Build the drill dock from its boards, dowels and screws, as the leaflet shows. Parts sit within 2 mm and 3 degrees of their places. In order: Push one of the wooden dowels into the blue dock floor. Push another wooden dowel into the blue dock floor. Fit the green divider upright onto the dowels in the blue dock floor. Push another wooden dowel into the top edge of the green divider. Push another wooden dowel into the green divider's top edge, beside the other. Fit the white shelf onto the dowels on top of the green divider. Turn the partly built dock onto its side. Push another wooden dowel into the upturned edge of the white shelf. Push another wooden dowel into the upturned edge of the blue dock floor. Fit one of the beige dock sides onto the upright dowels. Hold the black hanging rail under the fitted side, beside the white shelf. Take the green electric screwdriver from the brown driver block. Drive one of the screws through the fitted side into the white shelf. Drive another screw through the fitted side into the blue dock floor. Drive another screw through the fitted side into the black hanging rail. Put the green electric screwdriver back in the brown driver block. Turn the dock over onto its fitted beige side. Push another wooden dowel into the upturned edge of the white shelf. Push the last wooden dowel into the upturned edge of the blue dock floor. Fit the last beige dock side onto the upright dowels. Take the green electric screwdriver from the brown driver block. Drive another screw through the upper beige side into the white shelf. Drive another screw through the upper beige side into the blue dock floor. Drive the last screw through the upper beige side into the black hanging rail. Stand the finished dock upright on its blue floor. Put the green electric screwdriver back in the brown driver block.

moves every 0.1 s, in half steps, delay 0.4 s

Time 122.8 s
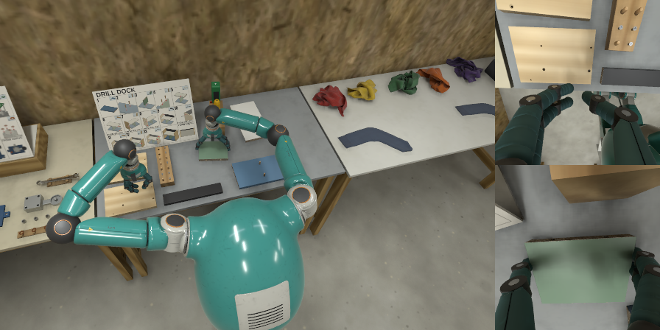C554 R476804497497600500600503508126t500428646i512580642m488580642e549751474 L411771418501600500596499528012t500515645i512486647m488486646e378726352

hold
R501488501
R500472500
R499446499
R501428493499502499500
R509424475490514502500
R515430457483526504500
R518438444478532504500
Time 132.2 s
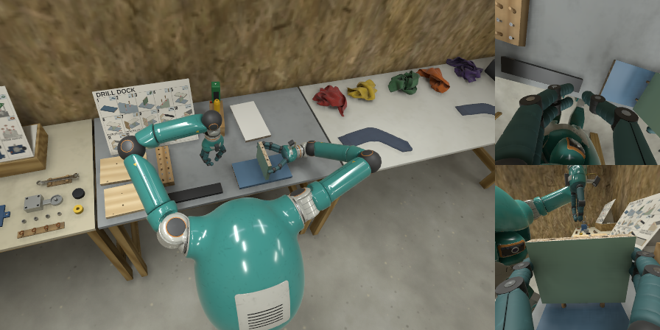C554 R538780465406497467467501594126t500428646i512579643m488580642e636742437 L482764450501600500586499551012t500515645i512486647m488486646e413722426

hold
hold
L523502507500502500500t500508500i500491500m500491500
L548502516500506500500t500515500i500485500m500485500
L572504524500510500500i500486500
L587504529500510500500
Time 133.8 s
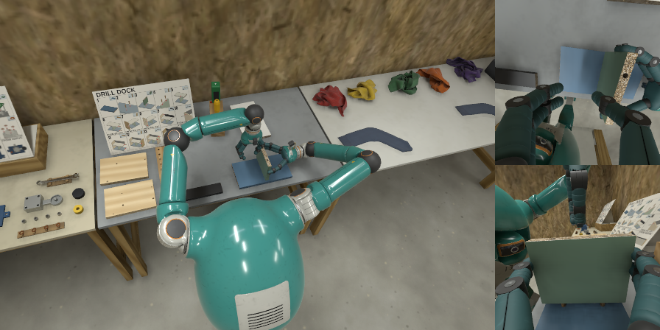C554 R538781465406497467467501594126t500428646i512579643m488580642e636742437 L522766462500600499594500535042t500530645i512471647m488471646e453723439

L506584503
L501586501500500500500
L499574501
L500554500
L501528501
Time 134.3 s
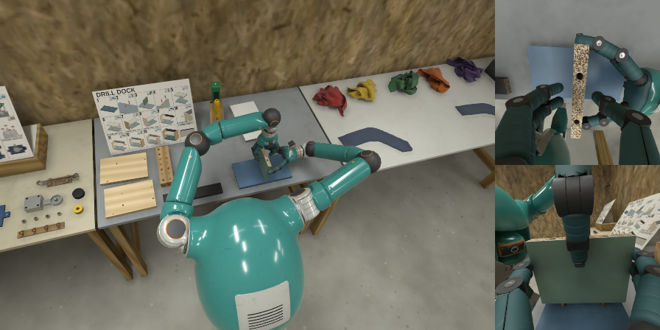C554 R538781465406497467467501594126t500428646i512579643m488580642e636742437 L537777466500600500596500529042t500530645i512471647m488471646e469728440

L500510500
L499502501
hold
hold
hold
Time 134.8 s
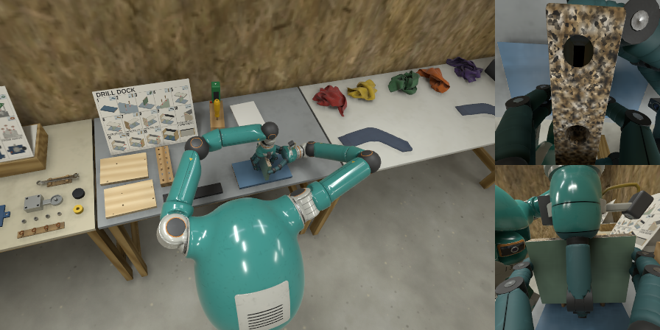C554 R538781465406497467467501594126t500428646i512579643m488580642e636742437 L538793466500600500596500529042t500530645i512471647m488471646e467737442

R501522501 L500510500
R501528501 L500522500
R501534501t500553502i500460508m500461508 L501528501
R501536501 L500528503
R501538501 L500532503
R500536500 L499538501
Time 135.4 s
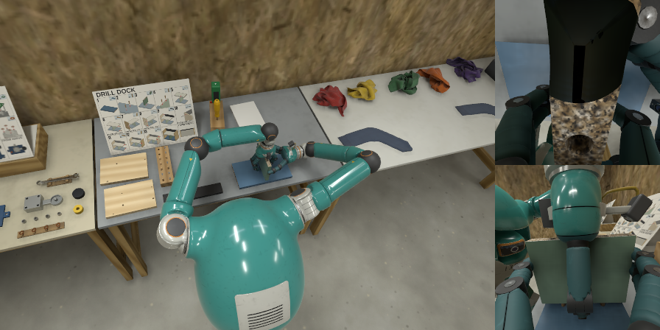C554 R538782465406496467467501594126t500428646i512579643m488580642e635743437 L537795466500600500596500529042t500530645i512471647m488471646e467738442

R500536500 L499540501
R499532501 L499544501
hold
hold
hold
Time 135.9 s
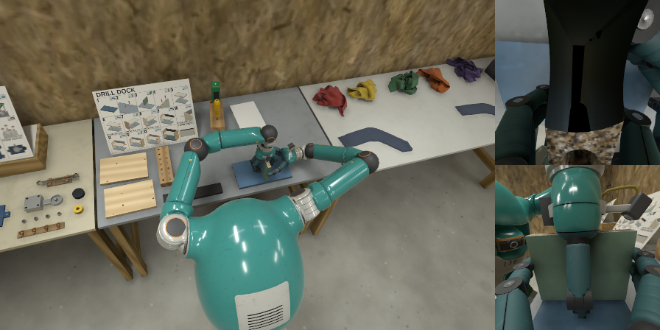C554 R538785465406496467467500594126t500428646i512580642m488580642e635745439 L538797466501600501596499529042t500530645i512471647m488471646e467739442

R500530500 L499544501
R500536500 L499546501
R497534500
R497528500
hold
hold
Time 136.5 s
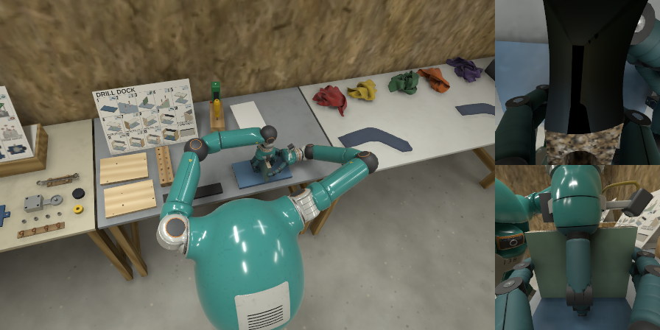C554 R539787465406496467467500594126t500429646i512580642m488580642e635746439 L538798467501600501596498529042t500530645i512471647m488471646e466740442

R497530500 L497546500
R497536500 L497548500
R497532500
hold
hold
R497530500
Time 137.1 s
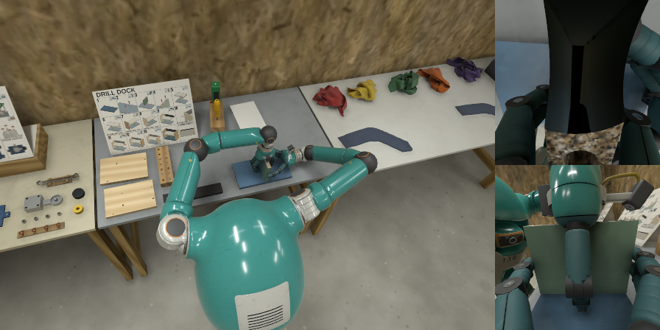C554 R539789465406496467467500594126t500429646i512580642m488580642e635747440 L538798467502600501596498529042t500530645i512471647m488471646e466740442

R497538500
hold
L497548500
hold
hold
R497516500 L497534500
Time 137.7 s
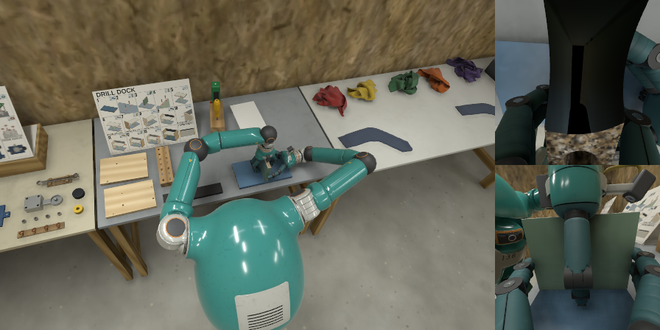C554 R539791465406496467466500594126t500428646i512580642m488580642e634749440 L538798467501600501596498529042t500530645i512471647m488471646e466740442

R497508500 L497520500
R497504500 L499510501
R497500500 L499504501
L499502501
hold
hold
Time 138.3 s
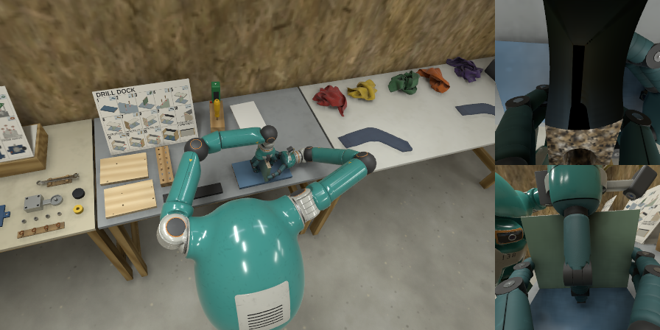C554 R539791465406497467467500594126t500428646i512580642m488580642e634749440 L538798466500600501596499529042t500530645i512471647m488471646e467740442

hold
Rt500527505i500480506m500481506
Rt500501500i500500501m500500501
Rt500499500i500501499m500501499
Rt500498500i500502498m500502498
Rt500497500i500503498m500503498
Rt500489494i500509494m500509494
Rt500486492i500510494m500511494
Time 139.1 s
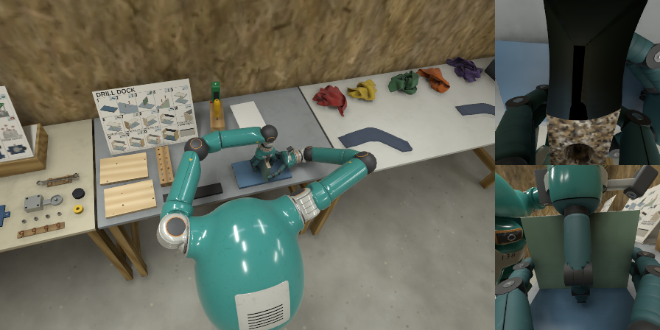C554 R538791465406497467467500594126t500427646i512580642m488581642e634748440 L537797467500600500596500529042t500530645i512471647m488471646e467739442

Rt500490493i500505496m500507496
Ri500500501m500501499
Ri500496503m500496502
Rm500495504
hold
